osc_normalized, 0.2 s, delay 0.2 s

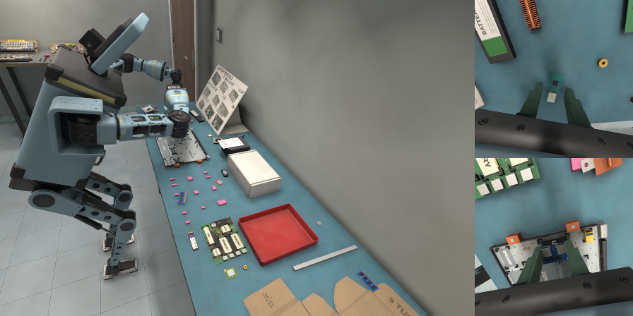R 448 114 48, 0 0 -100, 100 1 0, 38. L 542 459 20, 0 0 -100, -95 32 0, 37. Base. Camera 206 -1100 713, 39 72 -58, 90 -42 9

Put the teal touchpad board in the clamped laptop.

[0.000, 0.000, 0.000, 0.000, 0.000, 0.000, 0.50, 0.002, -0.001, -0.021, 0.000, 0.000, 0.000, 0.33, 0.000, 0.000, 0.000]
